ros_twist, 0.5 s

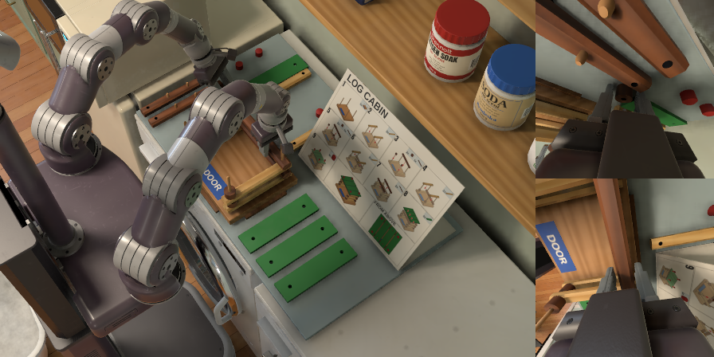R 499 21 122, 0 9 -100, 100 1 0, 35. L 533 298 32, 21 -36 -91, 86 50 0, 40. Base. Camera -53 -846 1694, 27 43 -86, 82 -57 -3

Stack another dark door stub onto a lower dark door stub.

right_twist: {linear: {x: 0.000, y: 0.001, z: 0.007}, angular: {x: 0.00, y: 0.00, z: 0.00}}
right_gripper: {position: 0.035}
left_twist: {linear: {x: 0.000, y: 0.000, z: 0.009}, angular: {x: 0.00, y: 0.00, z: 0.02}}
left_gripper: {position: 0.000}
cmd_vel: {linear: {x: 0.000, y: 0.000}, angular: {z: 0.000}}
